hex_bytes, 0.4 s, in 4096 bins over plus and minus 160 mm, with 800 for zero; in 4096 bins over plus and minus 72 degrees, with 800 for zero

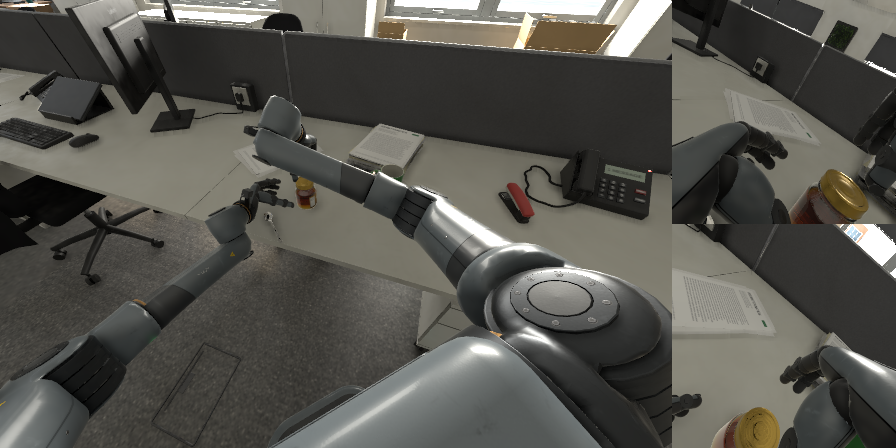R -103 421 604, 0 100 1, 29 -1 96, 87, tips 17 -5 123, 28 99 125, 6 99 125, -13 41 64. L -170 497 568, 77 42 48, 53 1 -85, 94, tips 17 11 122, 28 -100 125, 6 -99 124, -17 -99 121. Camera 1304, 0 75 66, 100 0 0

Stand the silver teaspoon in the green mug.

7FA8096F58008008011D27FC80C80F8027F47F78008008008008008008C480763E7FF80080013C8057B980F800800800800800800800800800
